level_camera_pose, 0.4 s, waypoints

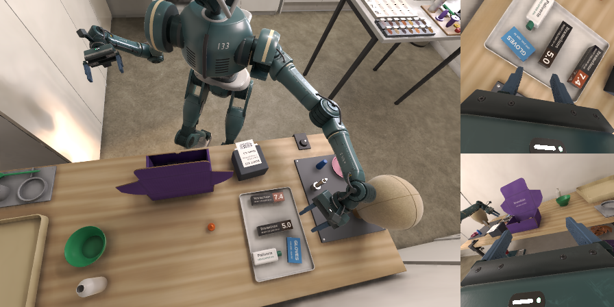R -425 653 648, 37 7 -93, -92 14 -35, 110. L 350 761 126, -43 87 -26, -51 0 86, 56. Base. Camera 853, 8 89 44, 100 -9 0
R394663412537507407408514465110 L588690281457587474449500586056 B500500500

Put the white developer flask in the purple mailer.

R394663412537507407407514465110 L588691281457586474448500586056 B495546427
